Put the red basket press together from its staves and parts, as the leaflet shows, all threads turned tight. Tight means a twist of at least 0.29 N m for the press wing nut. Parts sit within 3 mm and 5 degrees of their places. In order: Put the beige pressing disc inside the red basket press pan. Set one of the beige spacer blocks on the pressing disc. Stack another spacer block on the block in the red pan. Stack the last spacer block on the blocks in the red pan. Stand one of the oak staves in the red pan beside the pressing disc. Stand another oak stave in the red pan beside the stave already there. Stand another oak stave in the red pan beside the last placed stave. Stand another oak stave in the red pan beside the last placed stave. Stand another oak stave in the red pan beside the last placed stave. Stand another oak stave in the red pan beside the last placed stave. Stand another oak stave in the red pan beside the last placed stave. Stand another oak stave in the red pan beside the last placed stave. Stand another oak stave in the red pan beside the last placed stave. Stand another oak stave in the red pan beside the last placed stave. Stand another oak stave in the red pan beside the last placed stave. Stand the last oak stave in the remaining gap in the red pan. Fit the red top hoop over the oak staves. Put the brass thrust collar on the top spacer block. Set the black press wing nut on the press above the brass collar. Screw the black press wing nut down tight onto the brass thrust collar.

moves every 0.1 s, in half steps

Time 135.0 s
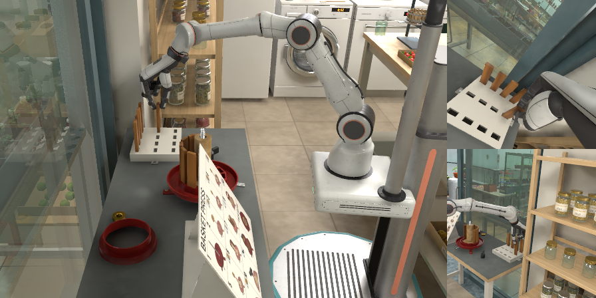C529 R446681653505600500400505496000t521550677i523580679m509562605r486557594l470555584e571600624

Rt500504498i500494497m500500499r500500499l500500499
Rt501509497i501491496m500500495r500500496l500500497
Rt501511497i502490497l501500496
R502494500m500500495r500500496l501501496
R502474500m500500496r500500496l501501496
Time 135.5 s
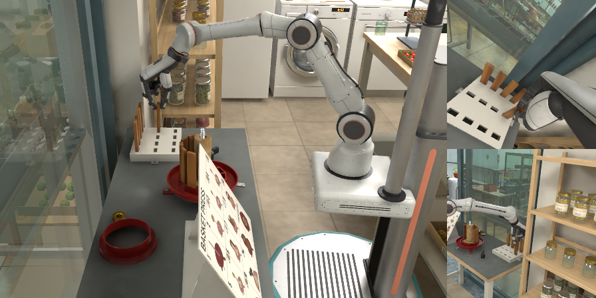C529 R446681653505600500400505496000t521551677i523579678m509562600r486557590l470556580e572600624

R502452500m500500496r500500496
R502434500m500500496r500501496l500501497
R504432497m500500496r500501496l500501497
R510442488500502500500m500500496r499501496l500501497
R521458477500506500500m500500496r499501496l500501497
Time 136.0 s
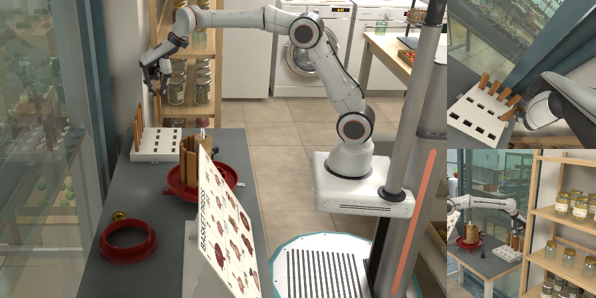C529 R446666653505600500400505497000t521551677i523579679m509562593r486558583l470558575e574598623

R540474460500512500500m500501496
R554484443500518502500r500502498l500501498
R566488429500520502500
R571490423500522500500
R573490422500524500500t502509497m500501499r499502499
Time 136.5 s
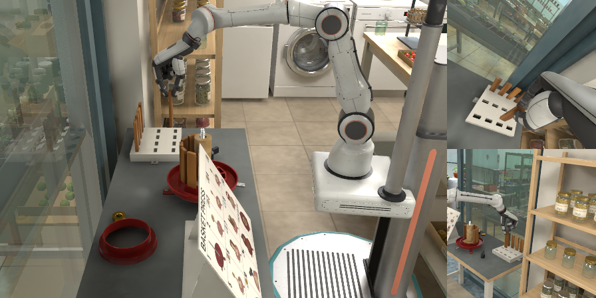C529 R461662637503600499401503514000t521551677i523579679m509563590r486560580l469559572e593588613

R573488420500524500500
R571488423500522500500
R573490420500522498500
R573490420500522498500
R573490420500524498500
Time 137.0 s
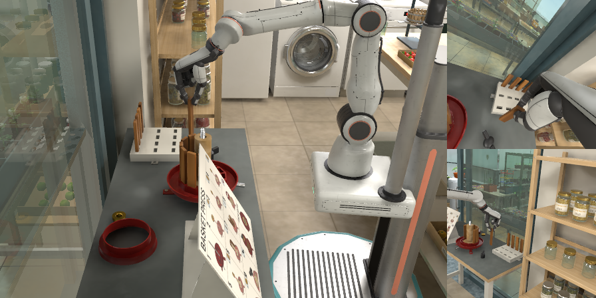C529 R481659615501600499406501535000t522551676i523579679m509565589r485561580l469559572e616583606

R573490420500524498500
R571490423500522498500
R571490423500522498500
R571490421500524498500
R564490416499524496500
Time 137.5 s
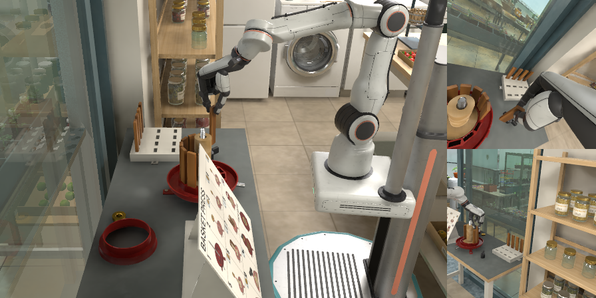C529 R501657594498600499417499556000t522551676i523579679m509565589r485561580l469559572e631584609

R555490409499524496500
R536490404499526496500
R517492396499526496500
R496494393499526496500
R480496396499524496500
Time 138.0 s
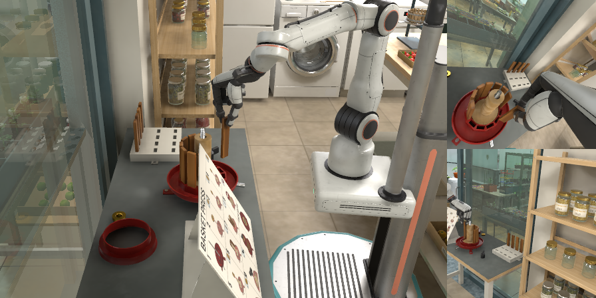C529 R509654568497600501433498574000t522551676i523579679m509565589r485561580l469559572e621583606

R474500405499522496500
R474508419500518498500
R479524438498514498500
R486540460498508498500
R493544481498504498500
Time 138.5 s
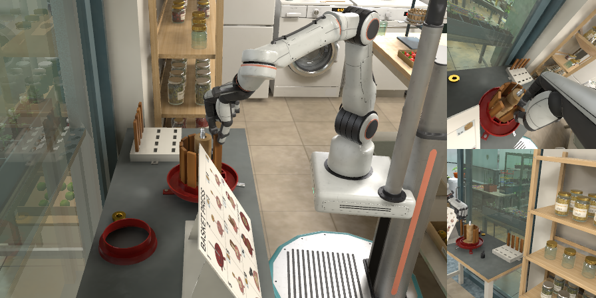C529 R503658549499600502445498584000t522551676i523579679m509565589r485561580l469559572e603586590

R497538492
R500520500
hold
hold
hold
